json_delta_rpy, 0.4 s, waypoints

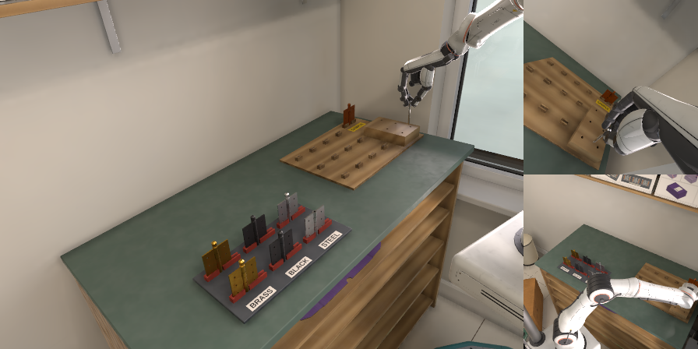R 687 -272 162, 11 0 -99, 97 23 11, 0, tips 20 58 175, 34 79 178, 8 72 176, -14 59 80, -31 59 72. Base. Camera -154 782 671, 76 -39 -51, -51 -85 -11

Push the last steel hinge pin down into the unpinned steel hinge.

{"arm": {"position": {"x": -32.2, "y": 90.2, "z": 8.6}, "rotation": {"roll": 0.1, "pitch": 0.2, "yaw": 0.1}, "thumb": {"thumb_x": 3.0, "thumb_y": 10.9, "thumb_z": -3.7}, "index": {"index_x": -1.6, "index_y": -6.0, "index_z": -2.1}, "middle": {"middle_x": 0.0, "middle_y": -2.3, "middle_z": -0.5}, "ring": {"ring_x": -0.3, "ring_y": 0.3, "ring_z": -0.2}, "little": {"little_x": 0.7, "little_y": -0.1, "little_z": -0.1}}, "base": {"forward": 0.4, "left": -0.3, "turn_left": 0.0}}
